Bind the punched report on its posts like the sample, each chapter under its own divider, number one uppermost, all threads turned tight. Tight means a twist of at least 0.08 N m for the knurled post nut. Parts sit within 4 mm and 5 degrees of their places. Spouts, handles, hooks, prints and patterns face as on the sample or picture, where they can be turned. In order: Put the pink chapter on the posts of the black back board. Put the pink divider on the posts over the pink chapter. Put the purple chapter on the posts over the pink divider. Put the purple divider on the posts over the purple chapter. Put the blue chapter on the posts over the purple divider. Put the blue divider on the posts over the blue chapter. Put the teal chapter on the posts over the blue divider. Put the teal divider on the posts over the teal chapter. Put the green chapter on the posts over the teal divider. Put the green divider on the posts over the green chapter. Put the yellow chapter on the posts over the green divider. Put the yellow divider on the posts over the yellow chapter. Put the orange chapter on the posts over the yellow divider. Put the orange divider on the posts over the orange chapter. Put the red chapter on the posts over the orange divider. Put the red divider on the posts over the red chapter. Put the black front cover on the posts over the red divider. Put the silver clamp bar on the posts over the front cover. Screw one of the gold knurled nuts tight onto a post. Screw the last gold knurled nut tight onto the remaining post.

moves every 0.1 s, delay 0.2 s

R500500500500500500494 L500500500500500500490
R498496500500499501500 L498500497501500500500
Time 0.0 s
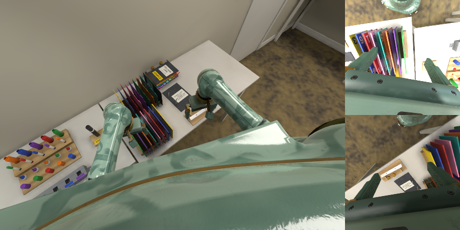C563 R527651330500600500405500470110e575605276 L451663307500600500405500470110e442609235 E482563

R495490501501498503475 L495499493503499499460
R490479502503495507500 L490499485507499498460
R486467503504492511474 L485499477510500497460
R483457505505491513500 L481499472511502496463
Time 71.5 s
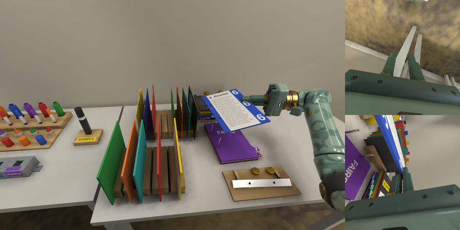C537 R565578371404510527489401497005e596587288 L450671272518595523403521488029e436615186 E488537

R515532499
R509521499
R505511499
R502504499
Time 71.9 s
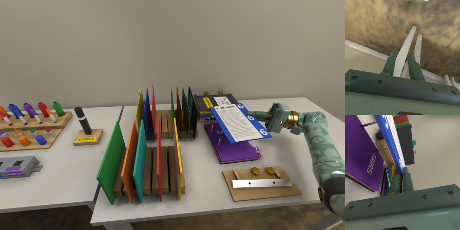C537 R573594371405506530494400500005e595587288 L450670272518595523403521488029e436615186 E488537

hold
hold
hold
R496500499
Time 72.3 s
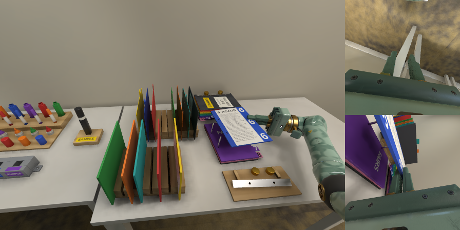C537 R574596370405506530493400500005e596586288 L450671272518595523403521488029e436615186 E488537

R492500499
R489501498
R489501498
R492502498
R495502499
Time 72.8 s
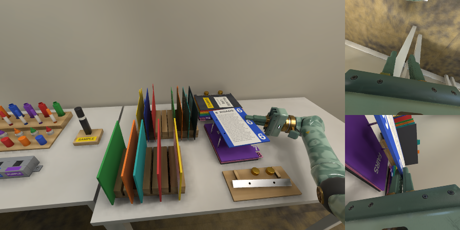C537 R571596370405506530493400500005e594589287 L450671272518596523403521488029e436615186 E488537

R498503500
R499504500
R500505500
R500505499
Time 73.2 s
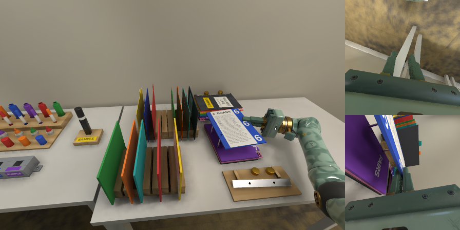C537 R569598370405506530494400500005e593590287 L450671272518595523403521488029e436615186 E488537

R500506499
R500506500
R500504500
hold
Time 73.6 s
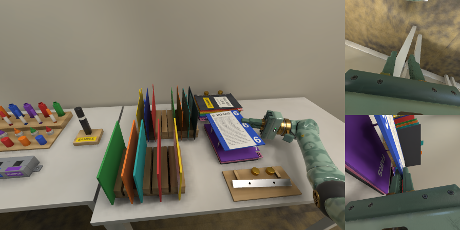C537 R569600370405506530494400500005e593590287 L450671272518595523403521488029e436615186 E488537

hold
hold
R500502500500500499500
R500506499500500498500
R500510499501500497500
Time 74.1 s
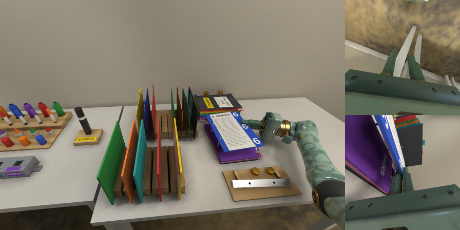C537 R569602370405507530493400500005e593590287 L450671272518595523403521488029e436615186 E488537

R499513499501500496511
R499510500500500496500
R500506500500500497525
R501502499
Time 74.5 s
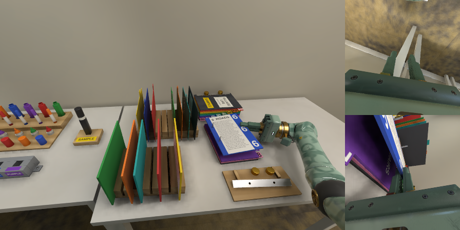C537 R569606370405511530488401499015e592590287 L450671272518595523403521488029e436615186 E488537

R503501498500500500505
R508500497
R514498495
R518495493500500498500
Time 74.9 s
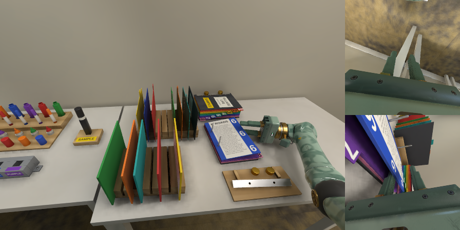C537 R569607370405512530487401499035e593590287 L450671272518595523403521488029e436615186 E488537

R516494491499498495494
R504487491499496491500
R489482491498494487493
R475479490498493483500
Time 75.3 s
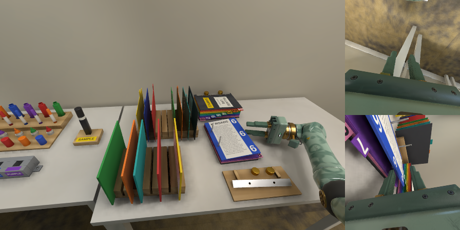C537 R576605367406517529482402500029e597588285 L450670272518595523403521488029e436615187 E488537

R467478489499493482494e503502495
R462479488500493482500
R459479488500493482500
R457479488501493481500
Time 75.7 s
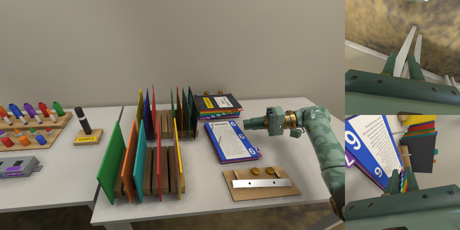C537 R565597363410540519459409499018e599589283 L450671272518596523403521488029e436615187 E488537

R455479488502494481500e497489514
R453480488503494481500e492489518
R451480489504495482497e488486522
R451481490505496482500e485483525
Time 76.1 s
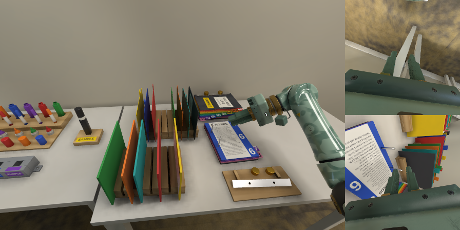C537 R547588358423563513436423493018e598585288 L450671272518596523403521488029e436615187 E488537

R450481490506497483500e480481527
R449483491506498483500e474480529
R449484493506499483500e468478530
R448486494507500483500e462476530
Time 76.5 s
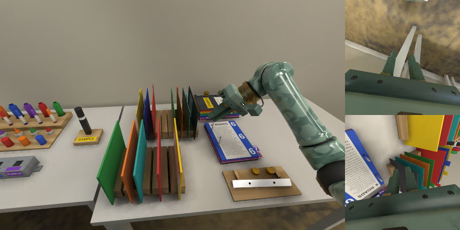C537 R526581354441580514419443484015e591577299 L450670272518596523403521488029e436615187 E488537

R447487495508501484500e458474527
R447488497508503484500e452473524
R447490500508505485500
R446493502508506485500
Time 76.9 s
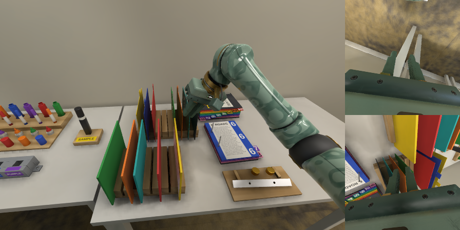C537 R504576352463590523408467480015e573566310 L450671272518596523403521488029e436615186 E488537

R448495505508507485500
R452497507508507486500e439477503
R458499508507507488500e443485496
R470501506505506492500e458490494
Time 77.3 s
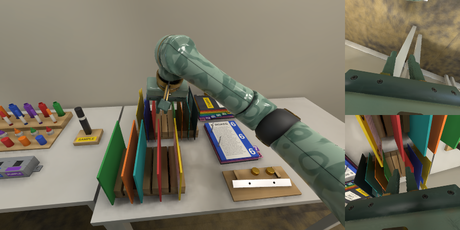C537 R482573354486593535401491487015e549554315 L450671272518596523403521488029e436615187 E488537

R482501505503504496500
R493501503
hold
hold
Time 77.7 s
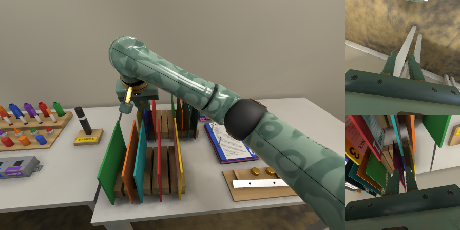C537 R471573356499591542400502494015e536551314 L450671272518595523403521488029e436615187 E488537

hold
R501506501
R501513504
R500518507500499500500
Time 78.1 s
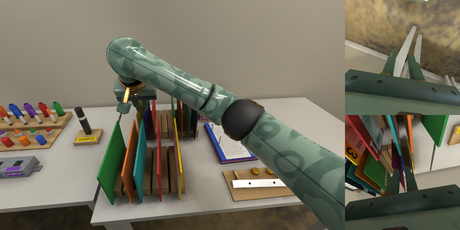C537 R471573357499591542400502494015e536552313 L450671272518595523403521488029e436615187 E488537

R500520509
R499519509
R500517508
R500513506
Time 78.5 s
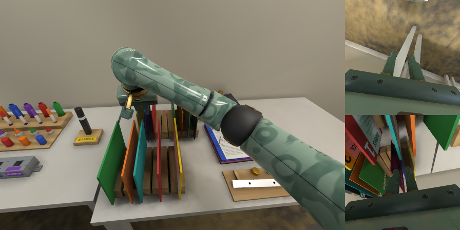C537 R471581360499591542400502493015e536556313 L450671272518595523403521488029e436615187 E488537

R500509504
R500504501
hold
hold
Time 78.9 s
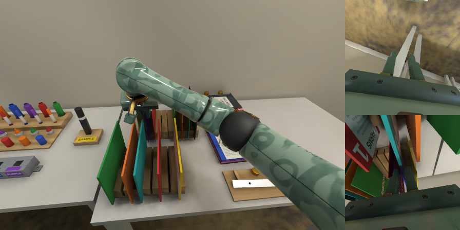C537 R471586362498591542400502493015e536558312 L450671272518595523403521488029e436615186 E488537

R500499500500500501485
hold
hold
hold
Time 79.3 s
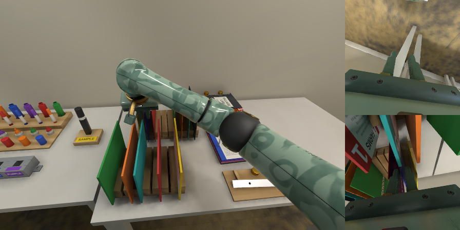C537 R471586362498591542400501493001e536558312 L450671272518595523403521488029e436615187 E488537

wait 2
R500496499
R500491499
R500481500501500500500
R500472500
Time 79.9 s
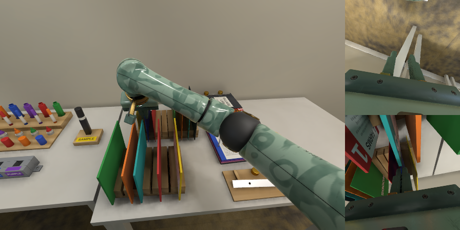C537 R471585362498591542400501493001e536558312 L450671272518595523403521488029e436615186 E488537

R501461499500500502500
R503454499499500506500
R508449499498500511500
R513448498497500514500
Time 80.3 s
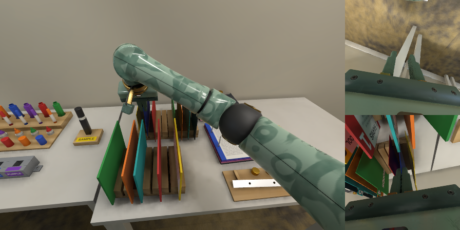C537 R471573362496591542400499493001e536549314 L450671272518595523403521488029e436615186 E488537

R521450498497499517500
R528455497497499518500
R537463496496498519500e545503504
R543470495497498519500e548511501
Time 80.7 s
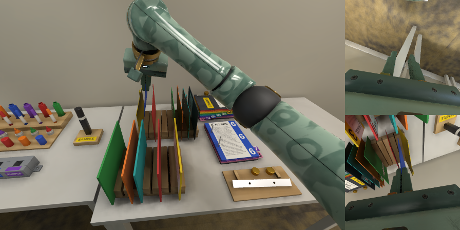C537 R478552361477589538403478493001e548543316 L450671272518595523403521488029e436615187 E488537

R547480494497498519500e551519497
R550488493498498519500e552526493
R551497492498498519500e551534487
R552504492498498519500e549539481
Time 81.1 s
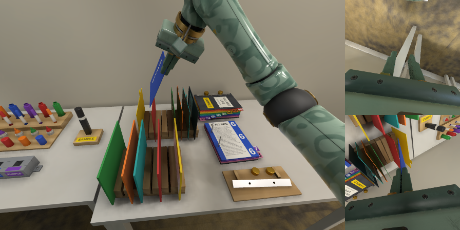C537 R496541359452581534413452491001e568550315 L450671272518595523403521488029e436615187 E488537

R552510492498498519500e545542476
R551515492499498519500e540545471
R549520492499498518500e534545466
R548522491499499517500e528543463
